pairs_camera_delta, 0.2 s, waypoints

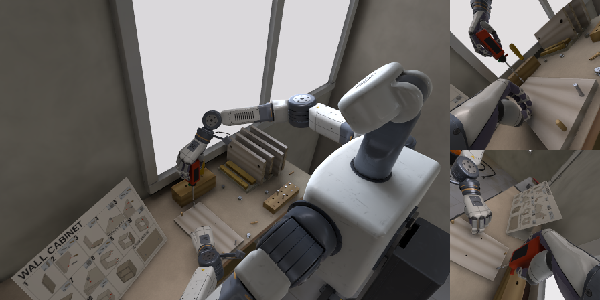R -123 91 1173, -6 78 62, -73 39 -57, 36, tips 12 23 124, 21 73 125, 5 75 125, -13 69 121, -28 71 109. L -73 339 1151, -13 42 90, 19 90 -40, 2, tips 15 -39 124, 24 -56 125, 6 -56 125, -10 -41 66, -21 -39 59. Base. Camera 1031, 4 -77 -64

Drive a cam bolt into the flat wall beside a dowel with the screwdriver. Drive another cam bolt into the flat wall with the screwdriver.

R: position x=+0 y=+2 z=+1 rotation rx=+0.0 ry=+0.1 rz=+0.0 grip=-15 thumb thumb_x=+4 thumb_y=+33 thumb_z=-11 index index_x=-2 index_y=-19 index_z=-5 middle middle_x=+0 middle_y=-13 middle_z=-4 ring ring_x=+0 ring_y=+0 ring_z=+0 little little_x=+0 little_y=+0 little_z=+0 | L: position x=-1 y=+8 z=+4 rotation rx=-0.5 ry=-0.1 rz=-0.1 grip=+19 thumb thumb_x=-1 thumb_y=+19 thumb_z=+3 middle middle_x=+0 middle_y=+0 middle_z=+0 ring ring_x=+0 ring_y=+0 ring_z=-1 little little_x=+0 little_y=+0 little_z=+0 | base forward=+0 left=+0 turn_left=+0.0
